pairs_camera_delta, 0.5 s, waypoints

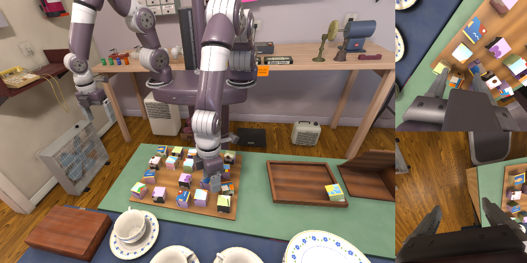R -396 -55 814, 9 80 59, 98 5 -22, 94. L 44 157 636, 10 80 59, -32 -53 78, 60. Base. Camera 1357, -9 -80 -59

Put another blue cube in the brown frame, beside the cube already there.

R: position x=+0 y=+0 z=+0 | L: position x=-195 y=+3 z=+25 rotation rx=+3.9 ry=+22.3 rz=+25.0 grip=-11 | base forward=+0 left=+0 turn_left=+0.0
